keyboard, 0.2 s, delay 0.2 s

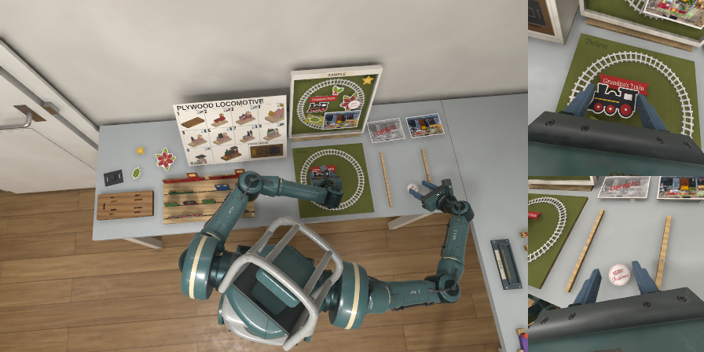R 612 1345 363, -36 71 61, 86 -1 52, 55. L 226 1349 419, -4 77 64, 100 0 7, 73. Base. Camera 1398, -1 96 29, 100 1 0

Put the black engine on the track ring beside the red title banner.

L> f1 x5
